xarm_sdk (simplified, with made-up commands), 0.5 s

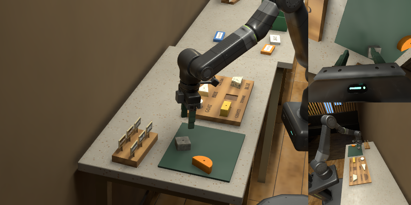R 595 190 82, 0 -1 -100, -24 97 -1, 69. Base. Camera 757 1748 991, -2 -88 -48, -100 1 3
arm.set_servo_cartesian([594.6, 190.1, 82.2, -179.5, -0.3, -166.0])
arm.set_gripper_position(530)
base.move(0.0, 0.0, 0.0)

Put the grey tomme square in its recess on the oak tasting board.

arm.set_servo_cartesian([611.7, 252.7, 78.7, -179.8, -0.1, -171.5])
